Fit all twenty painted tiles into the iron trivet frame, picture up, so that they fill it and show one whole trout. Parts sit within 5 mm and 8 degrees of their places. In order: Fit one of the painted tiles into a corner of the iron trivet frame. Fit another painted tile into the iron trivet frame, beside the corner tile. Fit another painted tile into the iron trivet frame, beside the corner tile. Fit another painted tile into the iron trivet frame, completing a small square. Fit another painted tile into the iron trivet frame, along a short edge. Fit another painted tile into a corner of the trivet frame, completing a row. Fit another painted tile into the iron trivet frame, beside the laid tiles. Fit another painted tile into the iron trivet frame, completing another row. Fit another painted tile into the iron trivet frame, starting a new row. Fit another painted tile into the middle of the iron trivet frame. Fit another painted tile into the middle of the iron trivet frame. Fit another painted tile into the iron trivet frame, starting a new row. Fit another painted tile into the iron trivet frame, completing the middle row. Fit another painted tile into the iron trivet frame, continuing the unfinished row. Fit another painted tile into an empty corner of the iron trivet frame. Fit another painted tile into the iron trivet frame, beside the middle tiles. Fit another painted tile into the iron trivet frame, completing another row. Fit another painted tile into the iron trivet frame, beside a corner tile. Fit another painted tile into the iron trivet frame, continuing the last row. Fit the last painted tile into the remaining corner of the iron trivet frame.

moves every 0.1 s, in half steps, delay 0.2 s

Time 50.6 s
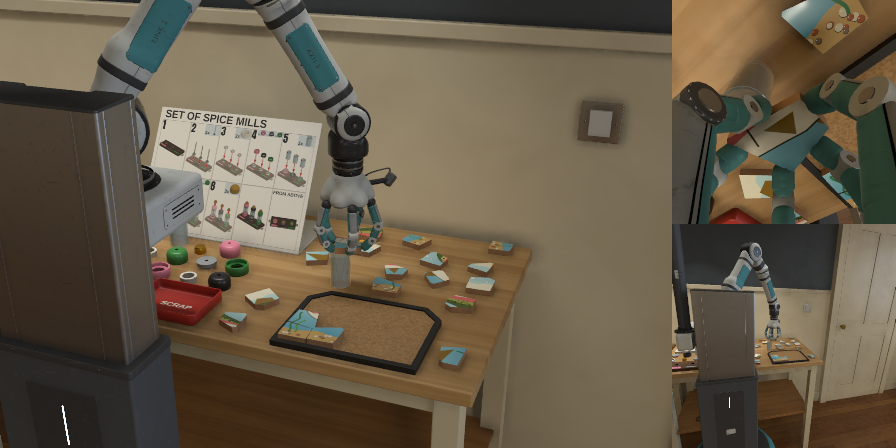C523 R502664609498600500458499409043t500472646i534489646m516522646r480527646l465490647e447518593

R478536389498506501500
R482544406
R485548428497502499500
R491540458497502499500
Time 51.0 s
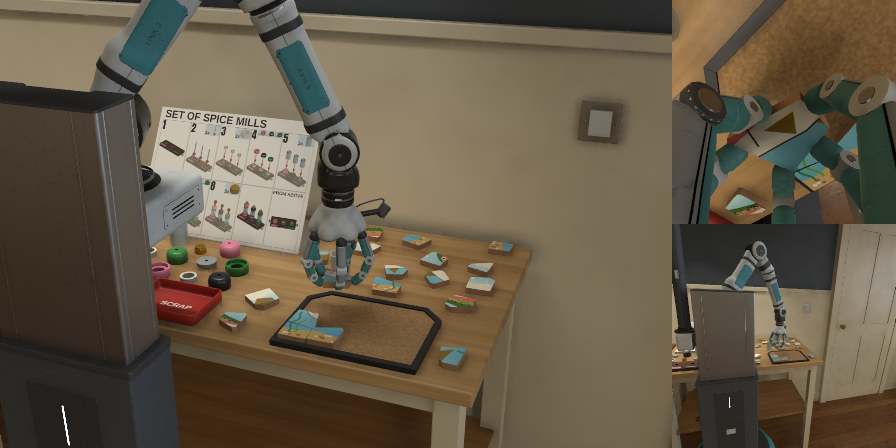C523 R497671587498600500455499411043t500472646i534489646m516522646r480527646l465490646e450519585

R496528483l512498496
R499514498
hold
hold
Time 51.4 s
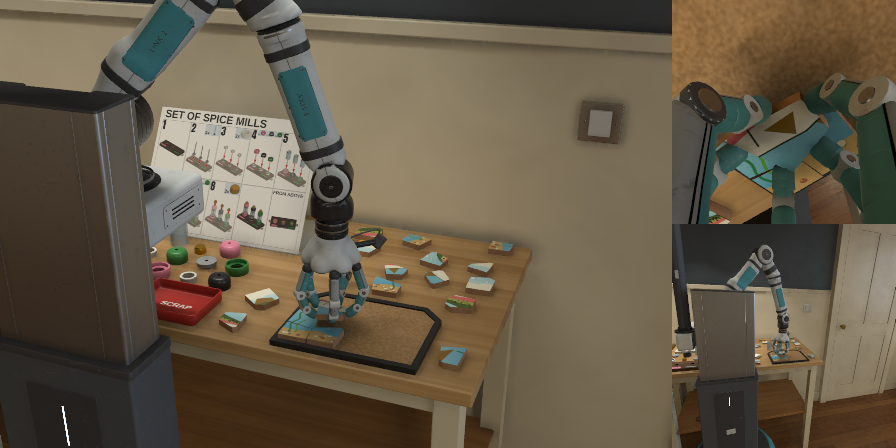C523 R495680576497600499454498411043t500472646i534489646m516522646r480527646l465489646e456523579

Rr508494497l512498496
hold
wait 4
R500504500501498497500
R500508500502496496500
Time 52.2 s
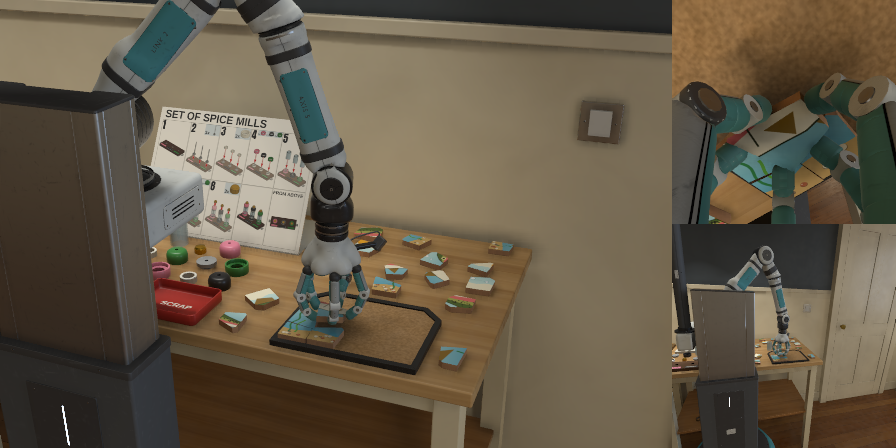C523 R495680576498600499454498411043t500472646i534489646m516522646r480527646l465489646e457524580

R500508500502498496500
R499508498m493490495r509495497l512497497
R496504498
R493500497
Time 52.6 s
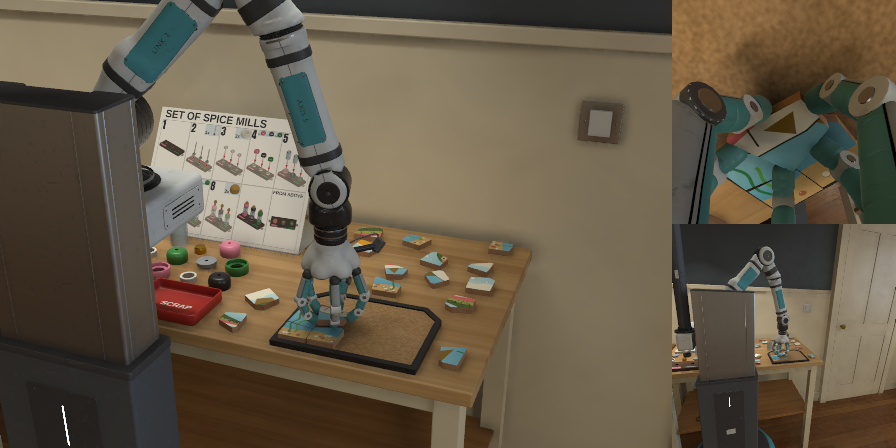C523 R496682576500600500455500411043t500472646i534489646m516522646r480527646l465489646e458525579

R492500496
R492500496
hold
hold
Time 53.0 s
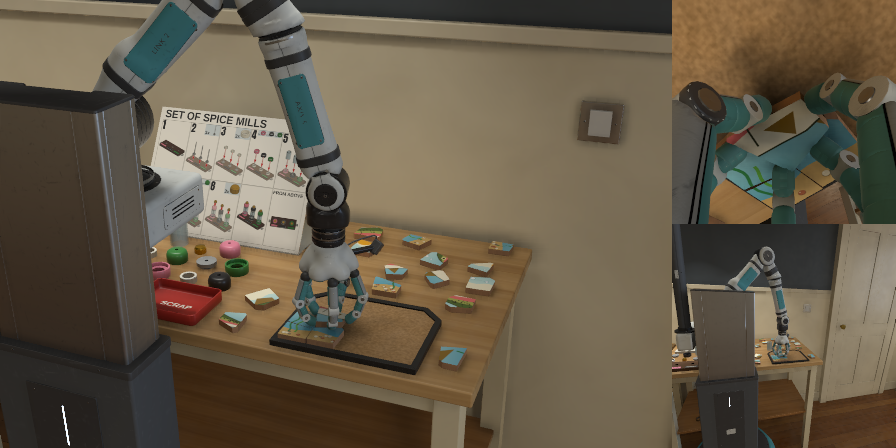C523 R495682575500600500455500411043t500472646i534489646m516522646r480527646l465488646e458525578

Rt500507497i490503497m495493496r507496498l509499498
Rt500502499i497501499m498497499r502499499l503499499
Rt500499500i501500500m500501500r500501500l499500500
Rr500501500
R497500499m501501500r500501500
Rt500499500i500500499m501501500r500501500l499499500
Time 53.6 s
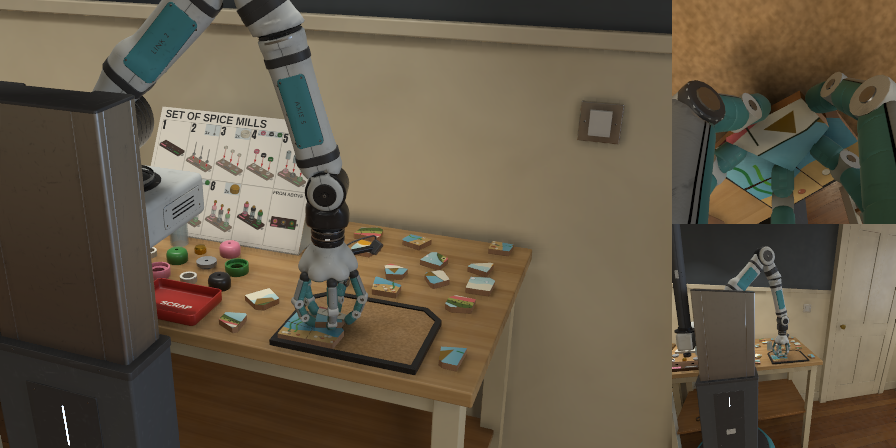C523 R494682575500600500455500411046t500470647i536489647m517523646r479527646l464488646e458525578

Rt500497500i502499500m502503500r498503500l496498500
Rt500491500i506498500m506508500r496506500l492497500
Rt500488499i509497500m510513500r495509500l488496500
Rt500491500i506498500m510514500l488497500
